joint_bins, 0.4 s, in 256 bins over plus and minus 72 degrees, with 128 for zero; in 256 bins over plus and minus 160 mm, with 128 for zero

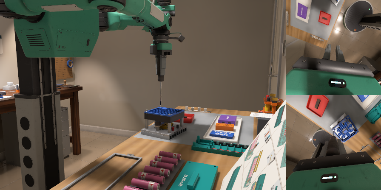R joints 88 2 -96 93 -92 84 -138, 485 125 246, -1 0 -100, 75 -66 -1, 29. L joints 95 73 -70 127 107 -108 -16, 415 341 442, 0 -1 -100, -96 -27 0, 18. Torso joints 793. Base. Camera 877 -852 309, -43 89 -15, 90 44 -1

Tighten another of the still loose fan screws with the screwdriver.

126 128 128 128 126 127 182 0 128 128 128 128 128 128 128 41 128 128 128 128
